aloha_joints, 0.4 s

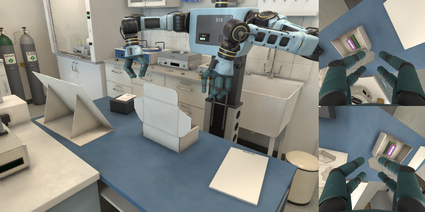R joints 87 58 -88 109 95 -76 -64, 470 -180 1152, 5 25 -97, -41 89 21, 27, tips 19 -22 131, 19 21 131, -19 21 131, -19 -21 131. L joints 64 60 -60 109 87 -87 -69, 470 215 1153, 6 -25 -97, 41 89 -20, 26, tips 19 22 131, 19 -21 130, -19 -20 131, -19 20 131. Torso joints 888. Base. Camera 1162 582 1407, -69 -62 -38, -67 74 1
[1.110, 1.045, -1.050, 1.896, 1.525, -1.523, -1.202, 0.24, 0.019, 0.022, 0.131, 0.019, -0.021, 0.130, -0.019, -0.020, 0.131, -0.019, 0.020, 0.131, 1.521, 1.009, -1.543, 1.896, 1.658, -1.333, -1.119, 0.24, 0.019, -0.022, 0.131, 0.019, 0.021, 0.131, -0.019, 0.021, 0.131, -0.019, -0.021, 0.131, 0.888, 0.000, 0.000, 0.000]

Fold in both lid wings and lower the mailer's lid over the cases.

[1.063, 0.982, -1.052, 1.806, 1.503, -1.395, -1.828, 0.26, 0.019, 0.022, 0.131, 0.019, -0.023, 0.131, -0.019, -0.022, 0.131, -0.019, 0.022, 0.131, 1.465, 0.956, -1.547, 1.809, 1.643, -1.193, -1.733, 0.26, 0.019, -0.023, 0.131, 0.019, 0.022, 0.131, -0.019, 0.023, 0.131, -0.019, -0.022, 0.132, 0.887, 0.000, 0.000, 0.000]
